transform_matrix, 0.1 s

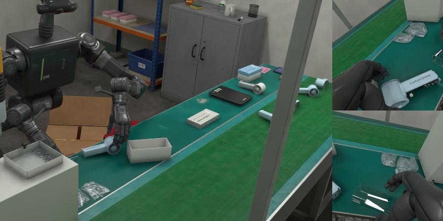R 427 -247 45, 10 43 -90, 98 -22 0, 59, tips 15 10 124, 23 84 125, 6 84 125, -10 40 66, -22 39 60. L 489 -5 74, -11 -22 -97, -89 46 0, 75, tips 15 -2 124, 21 -92 125, 4 -92 125, -12 -93 122, -27 -94 108. Camera 1546 -1152 965, -51 74 -43, 79 61 10
right matrix: 0.197 0.975 0.101 0.427 0.876 -0.221 0.428 -0.247 0.440 0.004 -0.898 0.045; gripper: 0.059; thumb: 0.015 0.010 0.124; index: 0.023 0.084 0.125; middle: 0.006 0.084 0.125; ring: -0.010 0.040 0.066; little: -0.022 0.039 0.060
left matrix: -0.443 -0.890 -0.113 0.489 -0.863 0.457 -0.217 -0.005 0.244 0.001 -0.970 0.074; gripper: 0.075; thumb: 0.015 -0.002 0.124; index: 0.021 -0.092 0.125; middle: 0.004 -0.092 0.125; ring: -0.012 -0.093 0.122; little: -0.027 -0.094 0.108

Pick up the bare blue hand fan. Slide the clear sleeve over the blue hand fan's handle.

right matrix: 0.197 0.975 0.102 0.429 0.876 -0.222 0.429 -0.239 0.440 0.005 -0.898 0.029; gripper: 0.060; little: -0.021 0.039 0.059
left matrix: -0.442 -0.890 -0.111 0.487 -0.863 0.456 -0.216 -0.008 0.243 0.001 -0.970 0.058; thumb: 0.015 -0.001 0.124; middle: 0.004 -0.091 0.125; ring: -0.013 -0.092 0.122
